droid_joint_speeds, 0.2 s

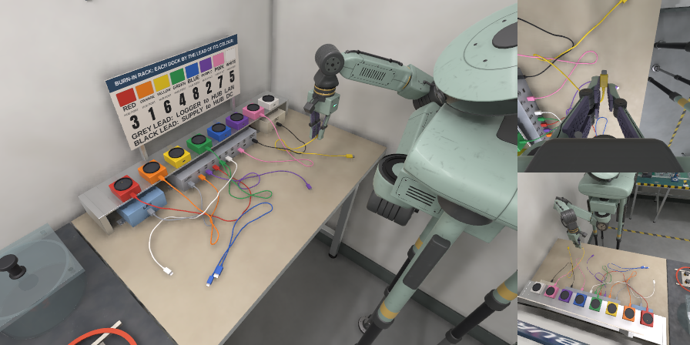R joints 86 112 -55 120 128 -106 139, 533 -99 1026, 0 -1 -100, -100 5 0, 11. Torso joints 581. Base. Camera 150 638 1582, 49 -56 -67, -76 -66 -1

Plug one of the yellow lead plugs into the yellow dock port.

[-0.52, 0.08, 0.05, -0.01, 0.12, 0.01, -0.09, 0.95, -0.005, 0.000, 0.000, 0.00]
